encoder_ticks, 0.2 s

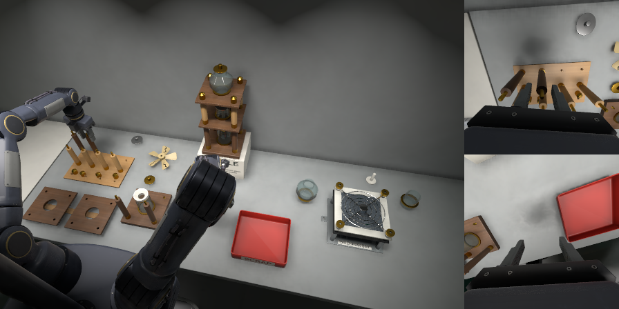R joints 22 20 16 118 -36 46 32, 382 -277 981, 1 0 -100, -23 -97 0, 72. L joints 13 59 0 49 -21 69 -14, 630 357 941, -1 0 -100, -14 -99 0, 40. Torso joints 586. Base. Camera -119 -472 1887, 63 15 -77, 21 -98 -2
2299,2271,2228,3394,1637,2567,2417,72,2201,2714,2049,2609,1806,2833,1885,40,586,0,0,2048

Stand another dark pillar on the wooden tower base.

2300,2271,2227,3394,1637,2567,2417,72,2210,2741,2046,2613,1805,2798,1886,40,586,0,0,2048
